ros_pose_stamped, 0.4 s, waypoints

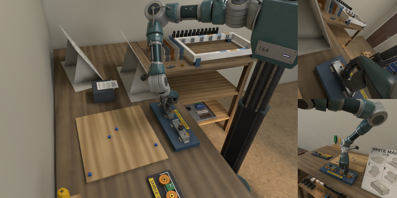R 227 -344 61, -1 0 -100, -100 5 1, 17, tips 14 32 123, 24 64 124, 6 64 124, -10 40 61, -21 39 55. Base. Camera 968 118 754, -63 -49 -60, -64 77 4
pose: {position: {x: 0.2267, y: -0.3438, z: 0.0608}, orientation: {x: 0.690, y: -0.724, z: -0.003, w: 0.004}}
gripper: {position: 0.0169}
thumb: {thumb_x: 0.0143, thumb_y: 0.0317, thumb_z: 0.1233}
index: {index_x: 0.0236, index_y: 0.0636, index_z: 0.1245}
middle: {middle_x: 0.0056, middle_y: 0.0636, middle_z: 0.1238}
ring: {ring_x: -0.0099, ring_y: 0.0400, ring_z: 0.0605}
little: {little_x: -0.0208, little_y: 0.0391, little_z: 0.0546}
base: {forward: 0.0000, left: 0.0000, turn_left: 0.000}

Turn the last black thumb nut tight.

pose: {position: {x: 0.2253, y: -0.3438, z: 0.0600}, orientation: {x: 0.330, y: -0.944, z: -0.005, w: 0.005}}
gripper: {position: 0.0022}
thumb: {thumb_x: 0.0184, thumb_y: 0.0553, thumb_z: 0.1143}
index: {index_x: 0.0219, index_y: 0.0511, index_z: 0.1205}
middle: {middle_x: 0.0057, middle_y: 0.0525, middle_z: 0.1198}
ring: {ring_x: -0.0098, ring_y: 0.0411, ring_z: 0.0568}
little: {little_x: -0.0210, little_y: 0.0402, little_z: 0.0519}
base: {forward: -0.0005, left: -0.0001, turn_left: 0.000}
